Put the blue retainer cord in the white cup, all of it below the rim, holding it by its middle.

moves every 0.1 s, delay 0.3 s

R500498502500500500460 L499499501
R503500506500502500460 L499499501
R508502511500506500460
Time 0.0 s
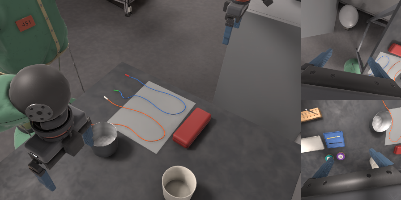C547 R456624319500600500550500587110e331586304 L571631454500600500450500413110e529592573

R515505518500510500460
R521507525500513500460 L500499502
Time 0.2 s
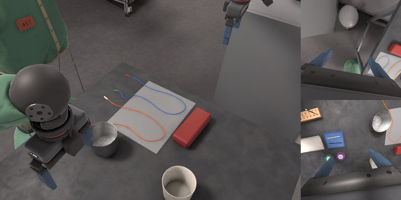C547 R457624320500600500551500586083e332586304 L571631454500600500450500413110e529592573

R524509530499516500460e534492502
R527509533499518500479e537491503
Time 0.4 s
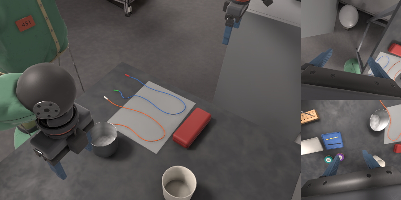C547 R460625323500600500557500582065e336586304 L571631454500600500450500413110e529592573

R528509535500519500500e540493504
R527511534500518499500e540495505
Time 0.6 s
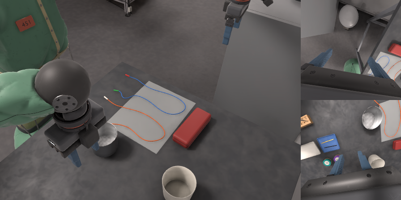C547 R465628329500600500567500575024e342584304 L571632454500600500450500413110e529592573

R527511534500518499500e541496506
R528510534501518500500e542496507
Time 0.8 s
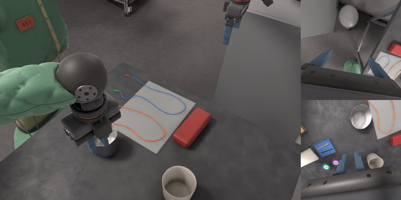C547 R472630337499600500577501564022e349582305 L571632454500600500450500413110e529592573

R528511534501519500500e545496509
R528511534500519499500
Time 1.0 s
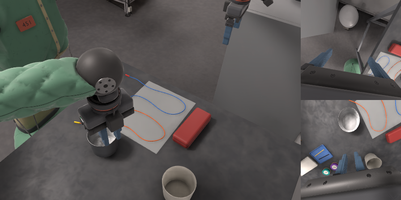C547 R478633344500600500585500553022e357580306 L571632454500600500450500413110e529592573

R527510533500518499500
R527510533500518500500
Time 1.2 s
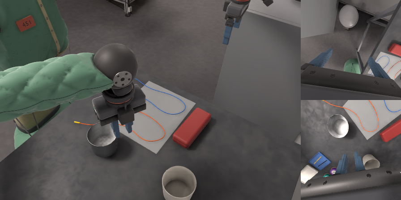C547 R484636352499600500592501540022e365579308 L571631454500600500450500413110e529591573

R527511534500518500500e544498515
R528511534500518499500e544497517
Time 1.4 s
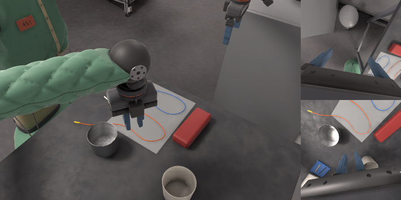C547 R491638359500600500596500526022e373578310 L571632454500600500450500413110e529591573

R527510533500518499500
R527511533500519499500
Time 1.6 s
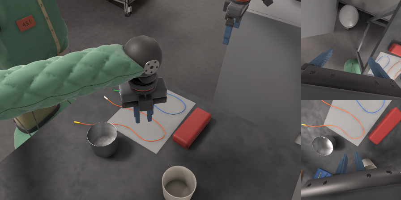C547 R497641366499600500599501513022e382577313 L571632454500600500450500413110e529592573

R527511532500519500500
R527511533500518500500e543502522
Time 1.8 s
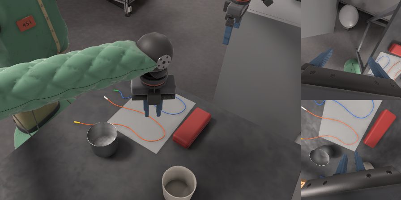C547 R503644374499600500600501499022e390576317 L571632454500600500450500413110e529591573

R527514532500518499500e542503523
R526516531500519499500e540506523
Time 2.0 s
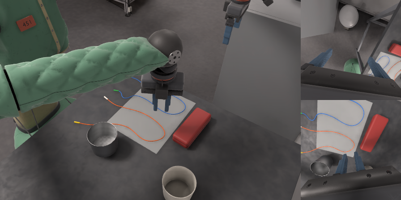C547 R509646381499600500599501484022e399576321 L571632455500600500450500413110e529592573

R523521529500519499500
R521526526500518499500 L498498499
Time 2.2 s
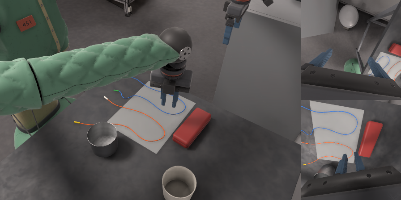C547 R516650388499600500596501470022e407576326 L571632455500600500450500413110e529591573

R517530520500517499500
R510531513500516500500
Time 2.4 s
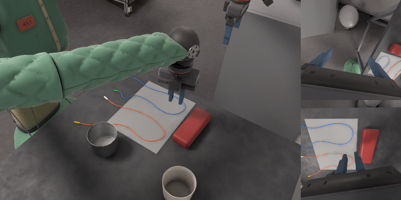C547 R521654395499600500590501457022e414577330 L571632455500600500450500413110e529591573

R505528508500513500500
R502521503500509499500
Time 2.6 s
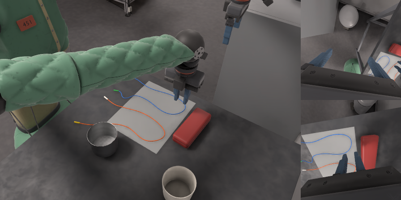C547 R526661399499600500584500445022e420579334 L571632454500600500450500413110e529591573

R500511501500506499500
R498504500
